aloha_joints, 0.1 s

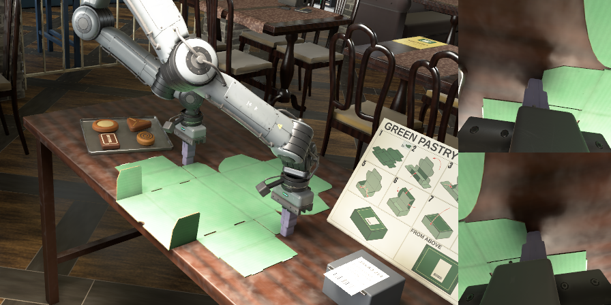R joints 30 16 -31 37 -43 -48 25, 495 -272 792, 0 0 -100, 53 -85 0, 0. L joints -15 2 -30 85 17 -70 46, 264 94 792, -1 1 -100, 53 -85 -1, 0. Torso joints 644. Base. Camera 163 -1422 1545, 13 90 -43, 99 -10 9
[-0.266, 0.040, -0.517, 1.478, 0.292, -1.223, 0.799, 0.00, 0.518, 0.284, -0.545, 0.650, -0.759, -0.834, 0.439, 0.00, 0.644, 0.000, 0.000, 0.000]

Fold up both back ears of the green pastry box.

[-0.261, 0.029, -0.515, 1.465, 0.285, -1.211, 0.799, 0.00, 0.516, 0.284, -0.543, 0.653, -0.766, -0.834, 0.442, 0.00, 0.643, 0.000, 0.000, 0.000]
